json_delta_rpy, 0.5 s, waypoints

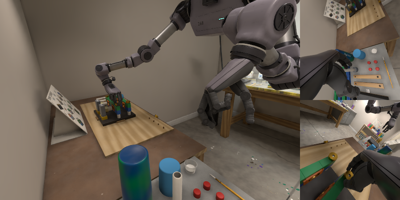R 483 -400 141, 0 0 -100, -30 95 0, 25, tips 15 27 125, 22 67 125, 5 67 125, -11 40 66, -27 38 59. L 450 343 298, 4 38 -93, -52 80 30, 65, tips 15 -7 125, 24 -86 125, 5 -87 125, -11 -40 66, -27 -37 60. Base. Camera 772 510 466, -49 -81 -32, -84 53 -5

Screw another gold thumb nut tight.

{"right": {"position": {"x": 0.5, "y": 0.8, "z": -0.2}, "rotation": {"roll": -0.6, "pitch": -0.1, "yaw": -22.4}, "grip": 0.07, "thumb": {"thumb_x": 2.6, "thumb_y": 22.2, "thumb_z": -7.2}, "index": {"index_x": -1.1, "index_y": -11.4, "index_z": -3.4}, "middle": {"middle_x": 0.0, "middle_y": -10.1, "middle_z": -4.1}, "ring": {"ring_x": 0.0, "ring_y": 0.0, "ring_z": -4.8}, "little": {"little_x": -0.1, "little_y": 0.0, "little_z": -4.7}}, "left": {"position": {"x": 0.1, "y": 0.3, "z": -0.2}, "thumb": {"thumb_x": 0.1, "thumb_y": 0.0, "thumb_z": -0.1}, "index": {"index_x": 0.4, "index_y": 0.2, "index_z": 0.3}, "middle": {"middle_x": 0.0, "middle_y": -0.6, "middle_z": 0.1}, "ring": {"ring_x": 0.1, "ring_y": 0.0, "ring_z": -0.7}, "little": {"little_x": -0.1, "little_y": 0.3, "little_z": 0.2}}}
